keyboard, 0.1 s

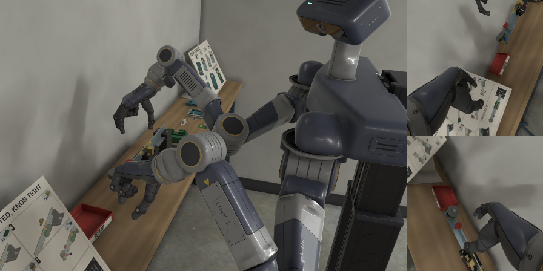R -186 473 1008, 1 100 0, -95 1 -31, 72, tips 15 4 124, 24 90 125, 6 91 125, -10 40 66, -21 39 59. L -135 470 611, -38 92 -12, 68 19 -71, 21, tips 15 -21 124, 15 -71 125, 6 -43 74, -10 -40 66, -22 -39 60. Base. Camera 721, 2 44 90, 100 -5 0

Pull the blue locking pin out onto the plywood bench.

R> a1 f1 w2 q1 L> f6 w16 k1 e3 j2 x13 thumb -2 14 5 index -3 -19 7 middle 0 -1 2 ring 0 0 3 little -1 0 2
